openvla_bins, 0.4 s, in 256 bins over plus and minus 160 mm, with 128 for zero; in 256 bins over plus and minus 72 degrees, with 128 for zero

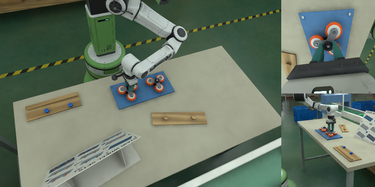R -68 -37 1158, -8 52 85, -50 -76 42, 31. Base. Camera 1041, 8 -52 -85

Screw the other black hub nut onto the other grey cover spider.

128 131 132 128 128 128 1 128 128 128
